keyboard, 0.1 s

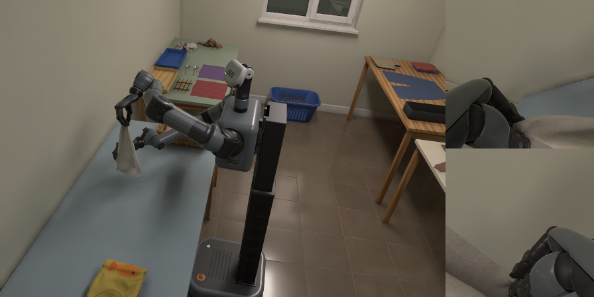R -432 1122 1472, -18 22 -96, -98 1 19, 0, tips 16 39 125, 24 53 126, 6 51 125, -13 47 121. L -375 898 1442, 12 92 -38, 81 13 57, 0, tips 15 -37 125, 24 -49 124, 6 -50 125, -13 -48 121. Base. Camera 2098, 5 57 82, 100 -9 0

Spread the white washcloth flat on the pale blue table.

R> s1
